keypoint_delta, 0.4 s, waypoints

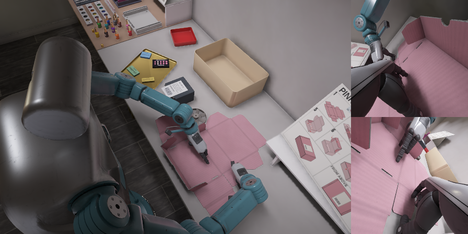R 273 1031 413, 14 98 10, -21 -7 98, 30, tips 16 15 107, 16 77 107, 6 44 74. L 114 1018 524, 11 99 7, -63 1 77, 74, tips 12 15 122, 14 -105 124, 6 -44 74. Base. Camera 1030, 1 81 58, 100 -1 0

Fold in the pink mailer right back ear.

R498490505498500505500500496t502502499i500500500m500500500 L498514500506500488487502511t511492503i504498500m500500500 B500500500
